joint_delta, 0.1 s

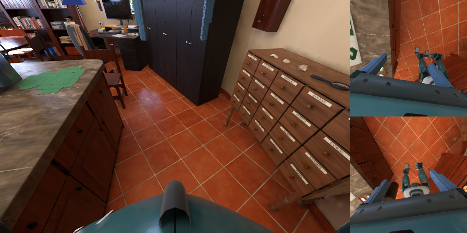R joints 147 3 -118 66 -30 97 -128, 414 2 457, 0 0 -100, 0 -100 0, 110. L joints -4 121 23 97 123 -102 18, 361 419 383, 0 0 -100, 0 -100 0, 110. Torso joints 498. Base. Head 0 43. Camera 110 0 511, 73 0 -68, 0 -100 0

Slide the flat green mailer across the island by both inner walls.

R499500500499500500500500 L499500500499500500500500 B525498504 E501500
